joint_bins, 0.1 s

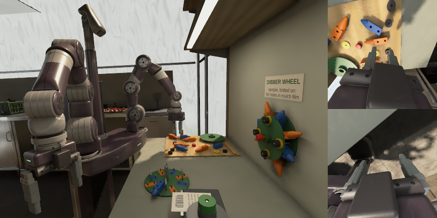R joints 52 -14 34 113 0 47 -52, 229 -401 147, 1 0 -100, 0 -100 0, 94. L joints 28 -6 24 127 2 35 -118, 281 303 111, 0 -2 -100, -100 -4 0, 35. Torso joints 615. Base. Camera 637 -618 403, -43 89 -15, 90 43 -4

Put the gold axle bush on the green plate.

128 128 128 128 128 128 128 255 147 136 127 119 128 129 109 94 128 128 128 128
